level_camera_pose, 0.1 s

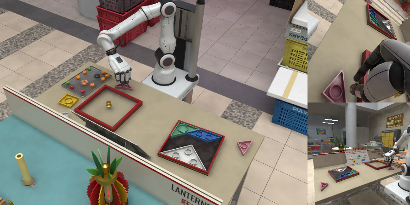R -159 1278 1653, -1 100 -3, 71 -1 -70, 0, tips 21 52 177, 23 81 178, 8 62 105, -14 57 94, -30 55 84. Base. Camera 1348, 2 66 75, 100 -2 0
R460820663499600497571499430000t500500500i500500500m500500500r500500500l500500500 B500500500

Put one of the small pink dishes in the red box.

R460822665500600500574500433000i500501500
